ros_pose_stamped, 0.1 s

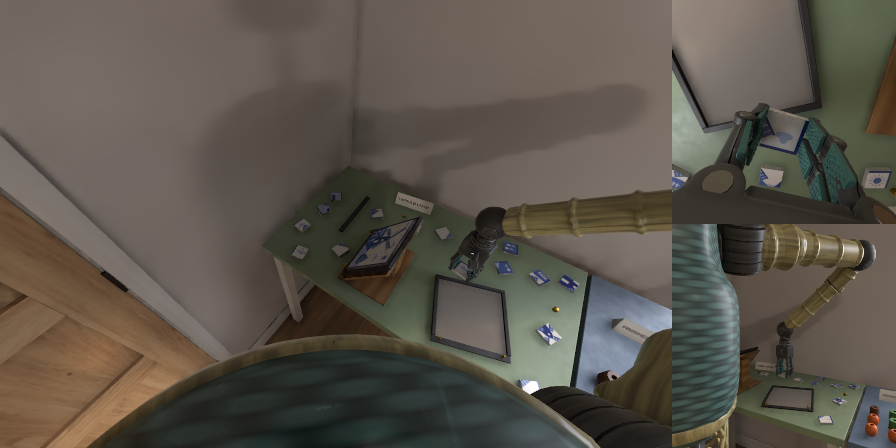R 534 -480 93, 0 -2 -100, 81 59 -1, 49. Camera 126 -11 881, 63 -8 -77, -12 -99 0
pose: {position: {x: 0.5344, y: -0.4801, z: 0.0926}, orientation: {x: 0.452, y: 0.892, z: -0.007, w: 0.003}}
gripper: {position: 0.0493}

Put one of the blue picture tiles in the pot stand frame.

pose: {position: {x: 0.5165, y: -0.4635, z: 0.0816}, orientation: {x: 0.318, y: 0.948, z: -0.008, w: 0.000}}
gripper: {position: 0.0435}
